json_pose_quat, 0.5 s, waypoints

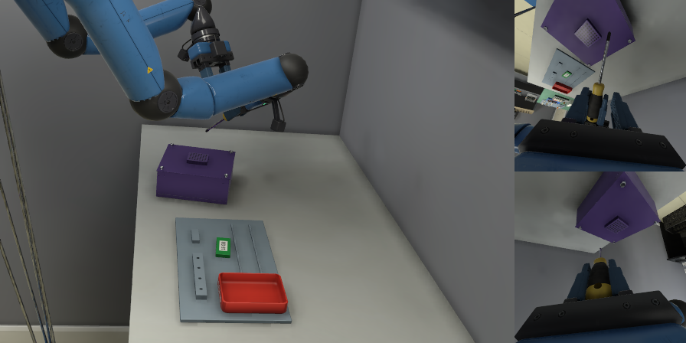R 587 -58 216, 0 76 -65, -99 -11 -12, 31. L 589 4 243, 0 -60 -80, 100 0 0, 41. Base. Camera -376 -1256 735, 61 69 -40, 78 -62 11
{"right": {"position": [0.587, -0.058, 0.216], "rotation": [0.320, -0.692, 0.587, 0.272], "gripper": 0.031}, "left": {"position": [0.589, 0.004, 0.243], "rotation": [0.221, 0.670, 0.672, -0.223], "gripper": 0.041}, "base": [0.000, 0.000, 0.000]}

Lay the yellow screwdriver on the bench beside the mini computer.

{"right": {"position": [0.584, -0.064, 0.218], "rotation": [0.323, -0.691, 0.586, 0.273], "gripper": 0.000}, "left": {"position": [0.584, -0.018, 0.223], "rotation": [0.222, 0.671, 0.674, -0.218]}}
